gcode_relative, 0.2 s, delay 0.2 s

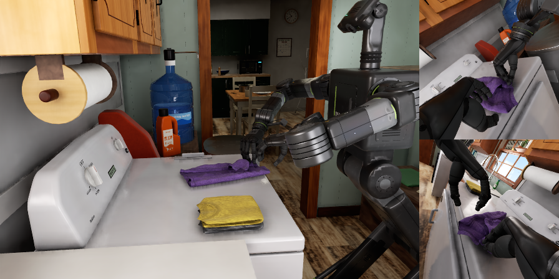R 360 -156 926, 12 31 -94, 62 72 31, 0, tips 14 45 124, 22 50 126, 2 49 126, -13 47 122, -28 49 110. L 320 -49 964, 25 -20 -95, -83 46 -32, 40, tips 15 -19 124, 21 -75 126, 4 -74 125, -13 -75 122, -27 -77 109. Base. Camera 593 1048 1353, -4 -96 -26, -100 5 -2

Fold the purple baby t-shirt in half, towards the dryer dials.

T1 G91 G1 X0.0 Y0.0 Z0.0 A0.9 B0.0 C-0.1 S0.0
T2 G91 G1 X-0.4 Y-7.2 Z-11.9 A0.1 B-1.0 C0.5 S40.1
